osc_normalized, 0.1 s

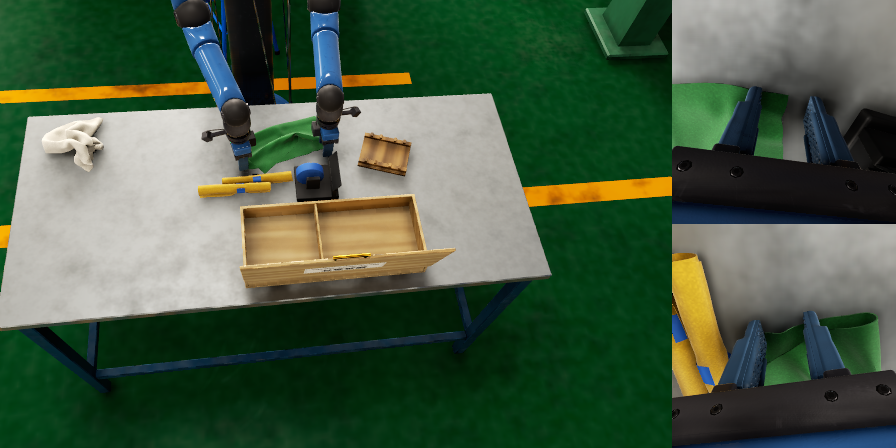R 526 -88 874, 0 0 -100, -99 -16 0, 37. L 505 174 875, -1 0 -100, 100 5 -1, 42. Base. Camera 1534 -88 2312, -46 15 -88, 18 98 8

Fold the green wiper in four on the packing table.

[0.001, 0.000, -0.006, 0.000, 0.000, 0.000, 0.30, 0.000, 0.000, 0.000, 0.000, 0.000, 0.000, 0.11, 0.000, 0.000, 0.000]
